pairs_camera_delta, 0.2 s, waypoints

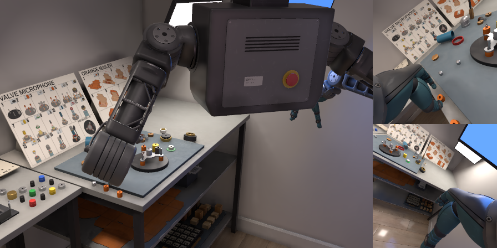R 477 -11 1624, -3 93 37, -73 -27 62, 96, tips 15 -12 123, 21 106 124, 4 106 125, -13 107 122. L -276 188 1394, -2 93 36, 73 26 -63, 20, tips 15 -22 124, 15 -72 126, 6 -43 74, -10 -40 66. Base. Camera 738, 3 -93 -37

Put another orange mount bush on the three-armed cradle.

R: position x=-1 y=+0 z=+0 rotation rx=+0.7 ry=+0.0 rz=+0.3 | L: position x=+0 y=+0 z=+1 rotation rx=-0.1 ry=-0.1 rz=+0.1 grip=+1 thumb thumb_x=+0 thumb_y=+0 thumb_z=+0 index index_x=+0 index_y=+0 index_z=+0 middle middle_x=+0 middle_y=+0 middle_z=+0 ring ring_x=+0 ring_y=+0 ring_z=+0 | base forward=+0 left=+0 turn_left=+0.0
